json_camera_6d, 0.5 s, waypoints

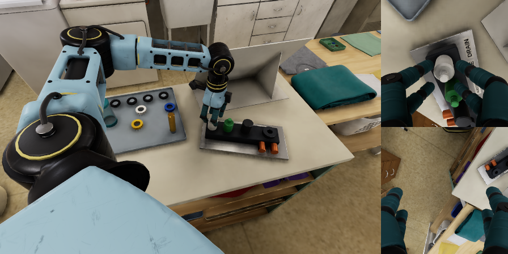R 476 -38 167, 0 62 79, -69 -57 44, 112, tips 19 -66 131, 19 66 131, -19 66 131, -19 -66 131. L 81 -36 650, 3 63 78, 48 -69 54, 30, tips 19 23 131, 19 -23 131, -19 -23 131, -19 23 131. Base. Head 46 52. Camera 597, 0 -61 -79
{"right": {"position": [0.476, -0.038, 0.167], "rotation": [-0.721, 0.546, -0.426, -0.693, -0.568, 0.444], "gripper": 0.112, "thumb": [0.019, -0.066, 0.131], "index": [0.019, 0.066, 0.131], "middle": [-0.019, 0.066, 0.131], "ring": [-0.019, -0.066, 0.131]}, "left": {"position": [0.081, -0.036, 0.650], "rotation": [-0.878, -0.354, 0.321, 0.477, -0.692, 0.542], "gripper": 0.030, "thumb": [0.019, 0.023, 0.131], "index": [0.019, -0.023, 0.131], "middle": [-0.019, -0.023, 0.131], "ring": [-0.019, 0.023, 0.131]}, "base": [0.000, 0.000, 0.000], "head": [0.806, 0.907]}

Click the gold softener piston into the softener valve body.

{"right": {"position": [0.475, -0.038, 0.166], "rotation": [-0.721, 0.547, -0.425, -0.693, -0.569, 0.444], "gripper": 0.112, "thumb": [0.019, -0.066, 0.131], "index": [0.019, 0.066, 0.131], "middle": [-0.019, 0.066, 0.131], "ring": [-0.019, -0.066, 0.131]}, "left": {"position": [-0.026, -0.069, 0.611], "rotation": [-0.879, -0.370, 0.300, 0.476, -0.694, 0.540], "gripper": 0.036, "thumb": [0.019, 0.026, 0.131], "index": [0.019, -0.026, 0.131], "middle": [-0.019, -0.026, 0.131], "ring": [-0.019, 0.026, 0.131]}, "base": [0.000, 0.000, 0.000], "head": [0.804, 0.907]}
